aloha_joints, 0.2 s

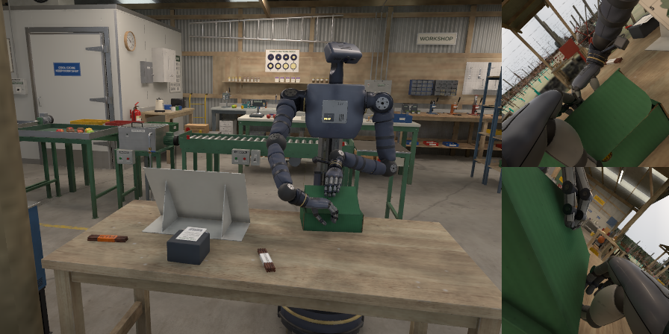R joints 55 10 -79 28 -41 72 67, 548 -18 56, -10 44 -89, -19 87 45, 20, tips 15 29 124, 21 64 125, 4 64 125, -13 65 121, -27 67 109. L joints 2 14 -59 118 -37 -72 55, 402 -18 122, 35 -5 -94, -93 13 -35, 96, tips 16 16 122, 21 -105 124, 4 -104 125, -13 -102 122, -28 -101 104. Torso joints 820. Base. Camera 2013 -104 611, -96 -16 -23, -17 99 2
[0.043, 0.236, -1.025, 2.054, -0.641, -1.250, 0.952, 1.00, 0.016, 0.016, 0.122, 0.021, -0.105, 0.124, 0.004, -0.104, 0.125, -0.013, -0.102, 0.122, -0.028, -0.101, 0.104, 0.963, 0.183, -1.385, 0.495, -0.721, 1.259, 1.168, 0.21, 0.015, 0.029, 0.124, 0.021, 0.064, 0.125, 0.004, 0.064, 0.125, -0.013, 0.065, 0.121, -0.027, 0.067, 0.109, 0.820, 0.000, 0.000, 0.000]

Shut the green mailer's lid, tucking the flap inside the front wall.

[0.056, 0.237, -1.012, 2.038, -0.621, -1.240, 0.948, 0.90, 0.015, 0.000, 0.126, 0.021, -0.098, 0.126, 0.004, -0.103, 0.125, -0.013, -0.097, 0.122, -0.028, -0.098, 0.106, 0.961, 0.186, -1.386, 0.504, -0.722, 1.259, 1.167, 0.22, 0.015, 0.029, 0.124, 0.021, 0.065, 0.125, 0.004, 0.065, 0.125, -0.013, 0.065, 0.121, -0.027, 0.067, 0.109, 0.819, 0.000, 0.000, 0.000]
